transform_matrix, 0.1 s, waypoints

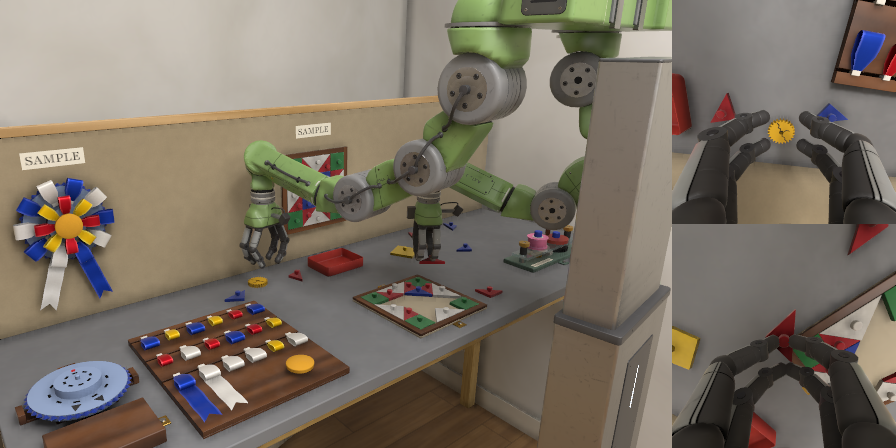R 383 -96 930, 1 -1 -100, -76 66 -2, 8, tips 18 -12 146, 18 13 146, -18 7 146, -18 -4 146. L 626 245 945, 0 0 -100, 0 100 0, 32, tips 18 24 146, 18 -24 146, -18 -24 146, -18 24 147. Base. Camera -396 1017 1452, 67 -67 -31, -71 -71 0
right matrix: -0.656 -0.755 0.012 0.383 -0.755 0.655 -0.011 -0.096 0.000 -0.016 -1.000 0.930; gripper: 0.008; thumb: 0.018 -0.012 0.146; index: 0.018 0.013 0.146; middle: -0.018 0.007 0.146; ring: -0.018 -0.004 0.146
left matrix: -1.000 -0.001 -0.004 0.626 -0.001 1.000 0.001 0.245 0.004 0.001 -1.000 0.945; gripper: 0.032; thumb: 0.018 0.024 0.146; index: 0.018 -0.024 0.146; middle: -0.018 -0.024 0.146; ring: -0.018 0.024 0.147
base: 0.000 0.000 0.000

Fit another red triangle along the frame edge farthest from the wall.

right matrix: -0.649 -0.761 0.006 0.328 -0.761 0.649 -0.003 -0.039 -0.002 -0.007 -1.000 0.923; gripper: 0.000; thumb: 0.018 -0.002 0.142; index: 0.018 -0.002 0.140; middle: -0.018 -0.008 0.138; ring: -0.018 0.013 0.138
left matrix: -1.000 0.007 0.002 0.626 0.007 1.000 0.003 0.245 -0.002 0.003 -1.000 0.945; thumb: 0.018 0.024 0.147; index: 0.018 -0.024 0.147; middle: -0.018 -0.024 0.147; ring: -0.018 0.023 0.147
